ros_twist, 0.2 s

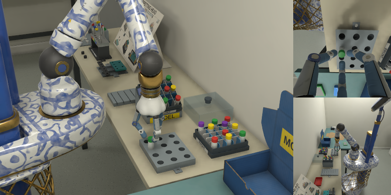R 233 -283 79, 0 0 -100, 70 -72 0, 29, tips 0 -23 147, 19 11 147, -19 11 146. Base. Camera -450 -1193 818, 52 71 -47, 80 -60 -2

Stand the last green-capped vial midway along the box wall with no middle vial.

twist: {linear: {x: 0.003, y: 0.002, z: -0.046}, angular: {x: 0.00, y: 0.00, z: 0.00}}
gripper: {position: 0.029}
thumb: {thumb_x: 0.000, thumb_y: 0.000, thumb_z: 0.000}
index: {index_x: 0.000, index_y: 0.000, index_z: 0.000}
middle: {middle_x: 0.000, middle_y: 0.000, middle_z: 0.000}
cmd_vel: {linear: {x: 0.000, y: 0.000}, angular: {z: 0.00}}
